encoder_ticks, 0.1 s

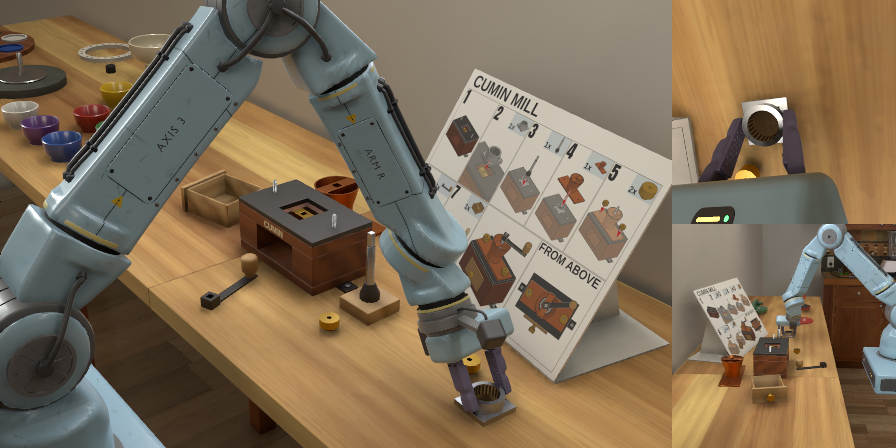R joints 2 38 -18 118 -56 28 -67, 489 -218 22, 0 -50 -87, -100 0 0, 43. Torso joints 516. Base. Camera -148 -772 672, 55 70 -45, 79 -61 1
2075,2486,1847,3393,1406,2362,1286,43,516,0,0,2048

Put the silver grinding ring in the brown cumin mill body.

2077,2479,1850,3394,1407,2368,1278,34,516,0,0,2048
